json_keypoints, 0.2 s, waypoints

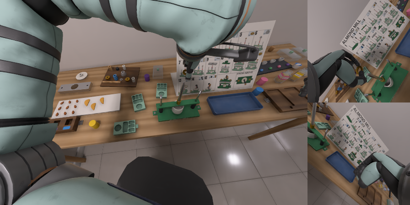R 442 -298 232, -2 -1 -100, 92 39 -2, 0, tips 18 37 68, 14 41 104, 5 37 62. L 442 9 242, 0 0 -100, -99 -13 0, 10, tips 14 -24 90, 15 -54 92, 6 -38 53. Base. Head 17 46. Camera 172 22 468, 51 21 -84, 29 -96 -6
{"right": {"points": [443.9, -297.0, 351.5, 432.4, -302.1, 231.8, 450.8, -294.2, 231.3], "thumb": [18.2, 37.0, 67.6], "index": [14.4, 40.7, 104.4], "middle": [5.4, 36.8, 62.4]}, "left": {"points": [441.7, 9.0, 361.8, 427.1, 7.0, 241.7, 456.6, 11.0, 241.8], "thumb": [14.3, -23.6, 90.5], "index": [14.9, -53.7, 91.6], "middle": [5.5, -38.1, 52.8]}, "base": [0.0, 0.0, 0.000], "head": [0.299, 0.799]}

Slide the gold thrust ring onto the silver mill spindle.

{"right": {"points": [444.0, -297.0, 351.4, 432.5, -302.1, 231.7, 450.9, -294.3, 231.2], "thumb": [18.5, 37.6, 67.8], "index": [13.9, 41.2, 104.5], "middle": [5.2, 36.5, 62.0]}, "left": {"points": [440.4, 9.2, 344.3, 430.6, 7.9, 224.3, 450.4, 10.5, 224.3], "thumb": [14.3, -27.3, 88.7], "index": [15.7, -48.6, 89.6]}, "base": [0.0, 0.2, 0.000]}
